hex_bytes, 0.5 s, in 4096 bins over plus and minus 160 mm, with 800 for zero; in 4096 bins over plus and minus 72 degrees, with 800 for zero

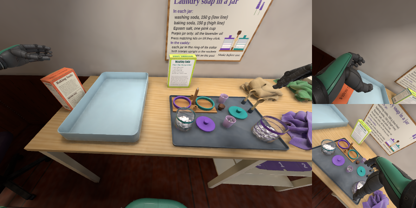R 411 205 240, 0 100 -1, -21 1 98, 96, tips 15 -12 123, 21 106 124, 4 106 125, -13 107 122, -28 104 102. L -497 180 515, 83 27 49, 48 11 -87, 74, tips 15 -2 124, 21 -92 125, 3 -91 125, -13 -92 122, -28 -94 108. Base. Head 3 37. Camera 498, 0 70 72, 100 0 0

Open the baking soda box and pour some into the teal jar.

8008008008008008000008008008008008008008008008008008008008008008007FC8047FE80080080039E8008008008008008008008008008008008008008008007CF84781E800800
